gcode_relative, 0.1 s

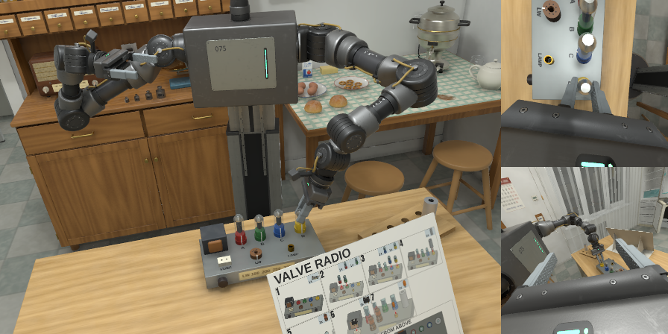R 336 -255 523, 22 97 -7, 97 -22 -2, 110. L 484 166 107, 3 -42 -91, -100 -8 0, 25. Base. Camera 1503 130 912, -85 -8 -53, -5 100 -7

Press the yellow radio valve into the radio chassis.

T2 G91 G1 X0.0 Y0.0 Z0.0 A0.0 B0.0 C0.0 S15.4
